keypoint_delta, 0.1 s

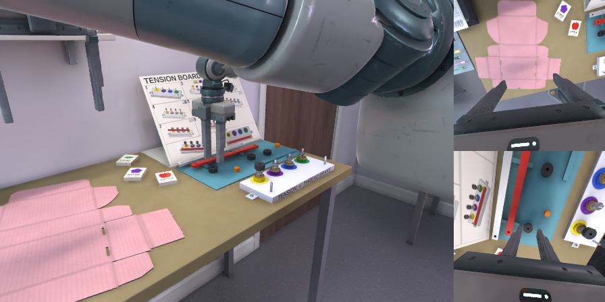R -39 325 825, 0 100 0, 75 -1 -66, 41. L -293 109 501, 0 100 0, 80 0 60, 128. Base. Camera 380, 0 35 94, 100 0 0

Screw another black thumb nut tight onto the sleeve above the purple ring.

R498516502483499472512501531 L501500500499500500499499500 B500500500
